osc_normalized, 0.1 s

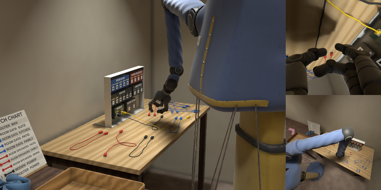R 166 -884 912, 28 -56 -78, 88 -16 44, 0, tips 0 -29 171, 15 13 178, -15 -25 119. Base. Camera 657 1393 1573, -17 -96 -23, -98 18 0

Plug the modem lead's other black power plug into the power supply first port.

[-0.089, -0.125, -0.001, -0.004, 0.001, -0.167, 0.99, 0.000, 0.000, 0.000, 0.000, 0.000, 0.000, 0.000, 0.000, 0.000, 0.000, 0.000, 0.000]
